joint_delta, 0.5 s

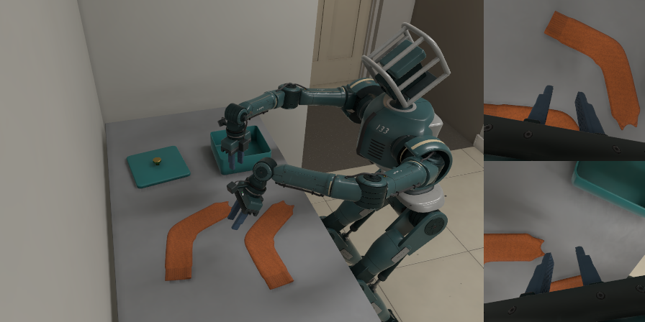R joints 98 6 -84 44 -90 101 -88, 600 -74 142, 0 -1 -100, -80 -60 1, 36. L joints 104 29 -103 68 -96 68 -136, 673 205 132, 47 3 -88, 6 -100 0, 36. Torso joints 277. Base. Camera 891 1204 1131, -19 -78 -60, -97 24 0

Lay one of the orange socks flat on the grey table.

R500498499495500501498500 L499500500498501500499500 B527570459
